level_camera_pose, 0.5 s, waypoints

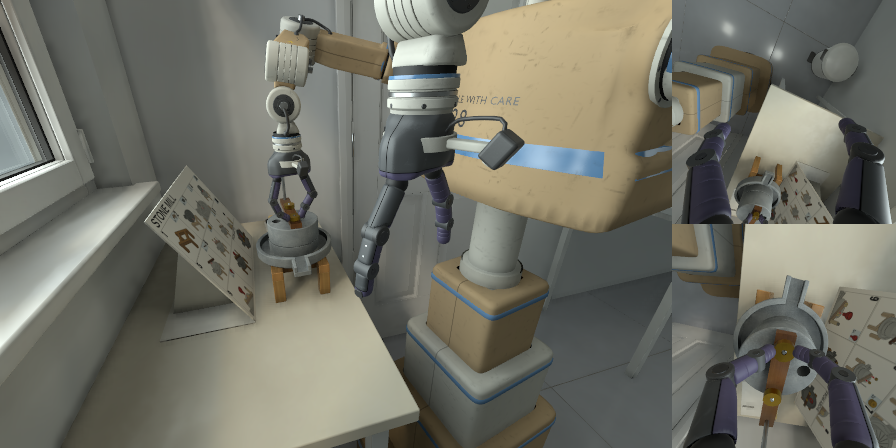R -104 270 645, 0 100 1, -90 1 -44, 18, tips 0 -17 145, 0 17 146. L 75 173 290, 0 100 0, -74 0 -68, 126, tips 0 73 146, 0 -72 147. Base. Camera 469, -1 42 91, 100 3 0
R474567411500600501410501456018t500500500i500500500 L519543322500600500426500432126t500500500i500500500 B500500500

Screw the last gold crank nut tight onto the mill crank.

R474567412500600502423501437035t500491501i500509501 L519543323t500501500i500499500
